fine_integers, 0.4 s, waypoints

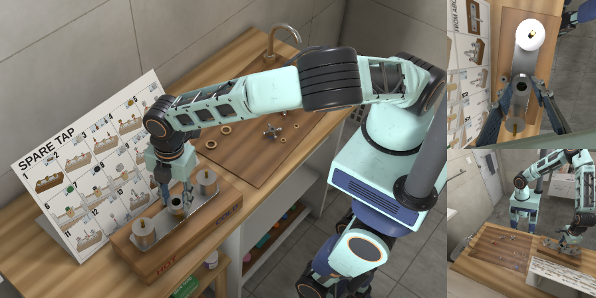R 371 385 128, 0 0 -100, -96 -28 0, 44. Base. Camera -144 858 1126, 40 -51 -76, -79 -61 -1
37084,38526,12762,-25141,18803,21,4411,0,0,0

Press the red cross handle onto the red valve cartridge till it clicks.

37116,38502,13468,-25030,18966,29,5594,-7,20,1
